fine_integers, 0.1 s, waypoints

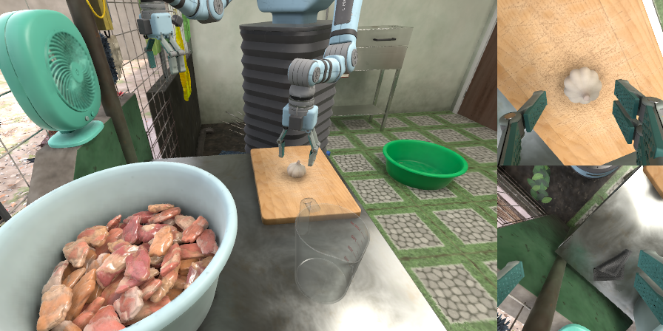R 527 -114 303, 0 0 -100, 0 100 0, 120. L 397 280 89, -1 0 -100, -26 97 0, 78. Camera 967 597 463, -63 -56 -54, -65 76 -3
52688,-11403,30295,6,31412,4,11995,39742,28020,8889,4058,-31072,54,7839

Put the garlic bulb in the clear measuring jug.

52682,-11420,30298,7,31419,2,11999,39765,28302,5689,3841,-31164,-11,7406
